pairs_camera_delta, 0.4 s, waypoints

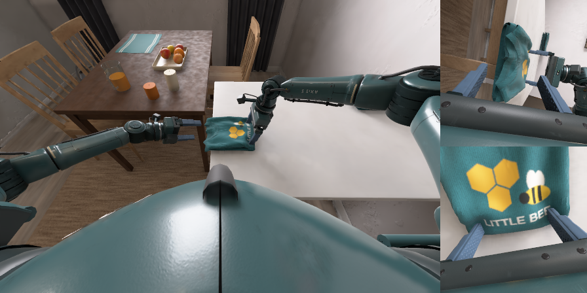R 128 -65 639, -20 57 80, 1 -81 59, 108. L -104 -64 614, 86 -7 50, 40 -51 -76, 85. Base. Head 0 54. Camera 1284, 0 -58 -81

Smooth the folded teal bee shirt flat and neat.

R: position x=-1 y=+1 z=+1 rotation rx=-0.1 ry=+0.0 rz=-0.1 grip=+1 | L: position x=+14 y=+11 z=+22 rotation rx=-1.4 ry=+7.4 rz=-7.3 | base forward=+0 left=+0 turn_left=+0.0
